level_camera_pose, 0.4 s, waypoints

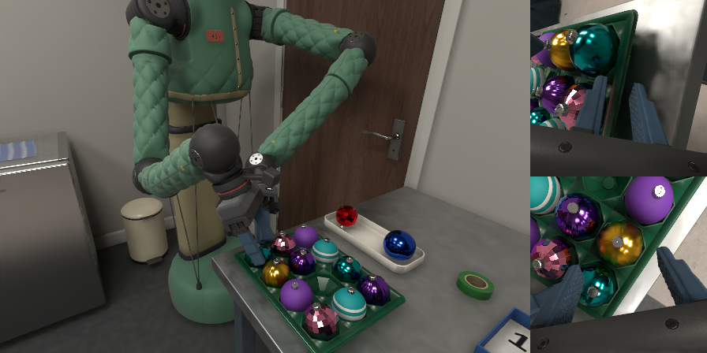R 1 354 479, 42 90 -9, -22 0 -98, 74. L -1 420 591, 3 55 -84, -32 80 51, 24. Camera 454, 1 40 92, 100 -2 0
R500589370542590491478500402074 L500605398503555416468580551024

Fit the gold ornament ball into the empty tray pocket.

R500588370541590491478500402074 L500605397504555417467580551007
